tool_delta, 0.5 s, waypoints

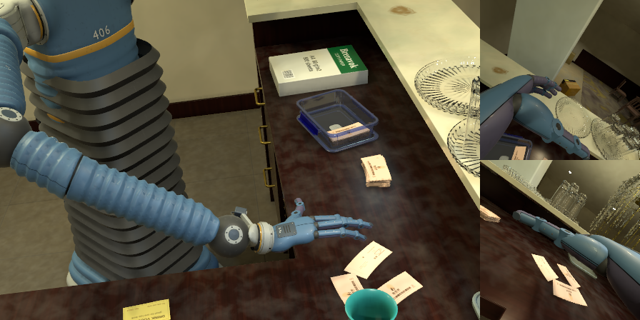R 81 940 1026, 54 81 22, 83 -55 0, 92, tips 126 40 80, 25 135 133, 5 158 130, -13 136 132. L 204 498 1547, 57 34 -75, -76 -13 -64, 116, tips 15 27 139, 23 -111 142, 6 -111 142, -11 -111 137. Camera 1755, -6 55 83, 99 11 0

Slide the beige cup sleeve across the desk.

R489490547517502466501t500500500i500500500m500499500r500500500 L500499500
